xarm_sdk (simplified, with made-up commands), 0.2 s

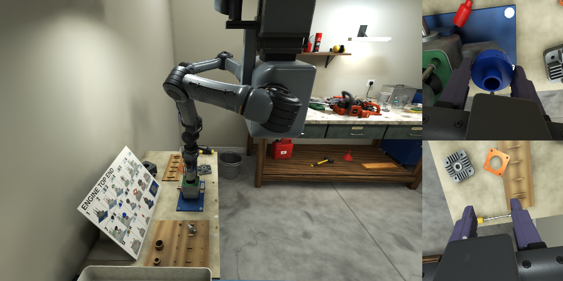R 400 -325 303, -1 26 -97, 100 0 -1, 46. L 341 -88 108, -1 0 -100, -29 -96 0, 53. Base. Camera 228 833 772, 1 -89 -46, -100 -2 0
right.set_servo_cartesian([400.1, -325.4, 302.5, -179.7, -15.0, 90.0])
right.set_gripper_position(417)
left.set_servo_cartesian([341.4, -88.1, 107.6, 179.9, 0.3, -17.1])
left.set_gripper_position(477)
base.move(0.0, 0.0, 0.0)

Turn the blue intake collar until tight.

right.set_servo_cartesian([400.2, -325.2, 302.6, -179.7, -15.0, 90.0])
left.set_servo_cartesian([341.5, -88.1, 107.7, 179.9, 0.3, -17.0])
left.set_gripper_position(613)
